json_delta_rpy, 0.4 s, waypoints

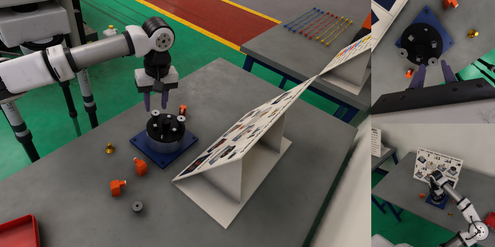R 647 137 974, 1 0 -100, -43 -91 0, 39. Base. Camera 1065 -232 1467, -44 55 -71, 70 70 12

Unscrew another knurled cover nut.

{"arm": {"position": {"x": 0.3, "y": -0.6, "z": -12.5}, "rotation": {"roll": 0.4, "pitch": 0.3, "yaw": -22.2}}, "base": {"forward": -0.1, "left": 0.1, "turn_left": 0.0}}
